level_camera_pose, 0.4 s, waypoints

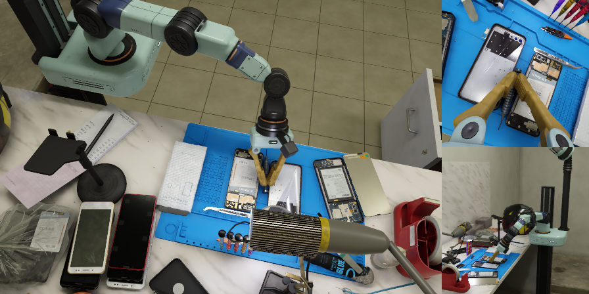R 135 692 298, 1 81 -58, -100 0 -1, 0. Camera 719, 4 88 48, 100 -4 0
R534673325501581442400500499000

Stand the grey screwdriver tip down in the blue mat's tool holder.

R535673337496585448400500506000
